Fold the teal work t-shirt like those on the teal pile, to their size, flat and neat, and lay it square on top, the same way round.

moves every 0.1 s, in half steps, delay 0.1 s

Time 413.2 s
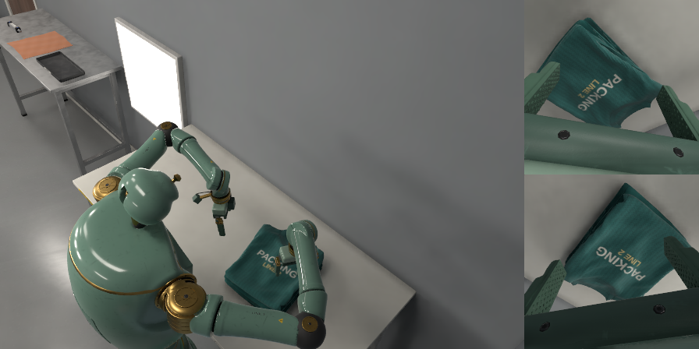C543 R546797449500600509403502478109e545749372 L485797501510600500509499600108e430737553

R498460473501522503500 L469456503498484499500
R497464475502518501500 L471462502498486499500
R497472480502514501500 L478470500498490499500
R499482487500510500500 L485480501500492500500
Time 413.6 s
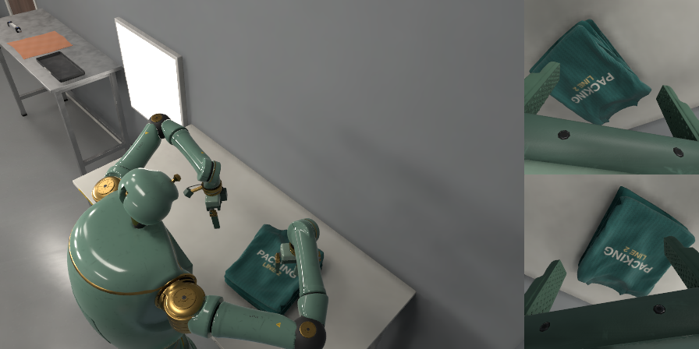C543 R546788443500600510400501493109e544744366 L478788501512599501498500600108e423729554

R499490491 L491490501
R499496497500502500500
L500498500500500500500
hold
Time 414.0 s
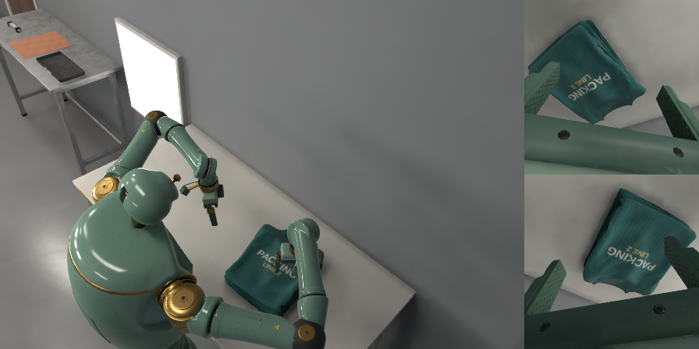C543 R545786441500600510400501497109e543742364 L476786501512599501494500600108e421727554

hold
L498500499
hold
hold
